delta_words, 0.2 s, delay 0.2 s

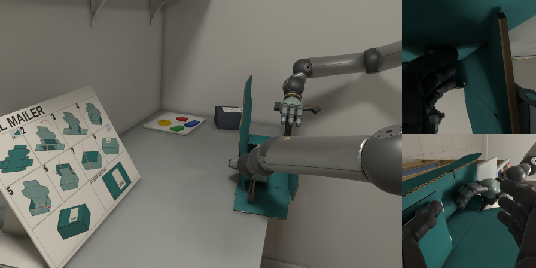R 306 344 1054, -21 46 -86, -11 -89 -45, 74, tips 0 -45 145, 23 46 147, 0 46 146, -23 46 146. L 170 439 956, -1 51 86, -98 -16 8, 37, tips 0 30 145, 23 -22 143, 0 -25 146, -23 -25 146. Base. Camera 1325, 2 33 94, 100 -7 0

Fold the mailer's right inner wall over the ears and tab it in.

R right 5 up 26 away 28 tipnear 2 open 4t500496500i500500500m500500500r500500500 L left 2 down 23 near 4 tipnear 1 ccw 1 tipleft 1 close 2t500497499i500497503m500500500r500500500 B500500500
